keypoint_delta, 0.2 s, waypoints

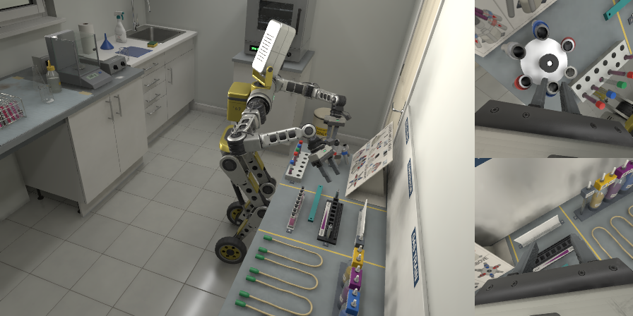R 437 836 1186, 54 71 -46, -65 0 -76, 64. L 577 974 1745, -11 94 -33, -93 -21 -30, 25. Base. Camera 1886, 3 55 84, 100 -6 0

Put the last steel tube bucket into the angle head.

R500500500 L494516507507502502492498497 B500500500
